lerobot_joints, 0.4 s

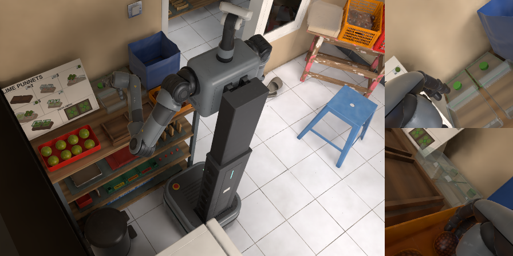R joints 8 24 -73 98 -26 -49 63, 372 70 27, 11 7 -99, 86 49 13, 53, tips 17 12 124, 27 82 125, 6 81 125, -13 41 66. L joints -16 42 -8 128 21 -66 30, 464 318 189, 0 -1 -100, -100 -2 0, 96, tips 17 13 122, 29 -106 123, 6 -107 125, -18 -107 121. Torso joints 862. Base. Camera -754 814 1726, 43 -37 -82, -57 -82 7
{"right_j1.pos": 7.6, "right_j2.pos": 23.8, "right_j3.pos": -73.1, "right_j4.pos": 97.6, "right_j5.pos": -25.6, "right_j6.pos": -49.0, "right_j7.pos": 62.8, "right_grip.pos": 55, "right_thumb_x.pos": 17.1, "right_thumb_y.pos": 11.7, "right_thumb_z.pos": 123.7, "right_index_x.pos": 26.7, "right_index_y.pos": 81.7, "right_index_z.pos": 124.7, "right_middle_x.pos": 5.6, "right_middle_y.pos": 81.0, "right_middle_z.pos": 124.8, "right_ring_x.pos": -13.1, "right_ring_y.pos": 40.5, "right_ring_z.pos": 66.3, "left_j1.pos": -15.6, "left_j2.pos": 42.4, "left_j3.pos": -8.4, "left_j4.pos": 128.5, "left_j5.pos": 21.3, "left_j6.pos": -66.4, "left_j7.pos": 30.0, "left_grip.pos": 100, "left_thumb_x.pos": 16.9, "left_thumb_y.pos": 12.7, "left_thumb_z.pos": 121.9, "left_index_x.pos": 29.1, "left_index_y.pos": -106.0, "left_index_z.pos": 123.5, "left_middle_x.pos": 5.6, "left_middle_y.pos": -107.0, "left_middle_z.pos": 124.6, "left_ring_x.pos": -18.0, "left_ring_y.pos": -107.0, "left_ring_z.pos": 121.0, "t1.pos": 862.0, "forward.pos": 0.0, "left.pos": 0.0, "turn_left.pos": 0.0}

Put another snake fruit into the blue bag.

{"right_j1.pos": 7.7, "right_j2.pos": 23.8, "right_j3.pos": -73.1, "right_j4.pos": 97.6, "right_j5.pos": -25.4, "right_j6.pos": -49.1, "right_j7.pos": 62.7, "right_grip.pos": 23, "right_thumb_x.pos": 17.0, "right_thumb_y.pos": 17.9, "right_thumb_z.pos": 123.8, "right_index_x.pos": 25.9, "right_index_y.pos": 71.9, "right_index_z.pos": 124.9, "right_middle_x.pos": 5.6, "right_middle_y.pos": 71.4, "right_middle_z.pos": 124.9, "right_ring_x.pos": -13.4, "right_ring_y.pos": 40.6, "right_ring_z.pos": 65.8, "left_j1.pos": -15.5, "left_j2.pos": 42.4, "left_j3.pos": -8.4, "left_j4.pos": 128.5, "left_j5.pos": 21.3, "left_j6.pos": -66.4, "left_j7.pos": 30.0, "left_grip.pos": 100, "left_thumb_x.pos": 16.8, "left_thumb_y.pos": 12.6, "left_thumb_z.pos": 122.0, "left_index_x.pos": 29.1, "left_index_y.pos": -106.0, "left_index_z.pos": 123.5, "left_middle_x.pos": 5.6, "left_middle_y.pos": -106.9, "left_middle_z.pos": 124.6, "left_ring_x.pos": -18.0, "left_ring_y.pos": -107.0, "left_ring_z.pos": 121.0, "t1.pos": 862.0, "forward.pos": 0.0, "left.pos": 0.0, "turn_left.pos": 0.0}
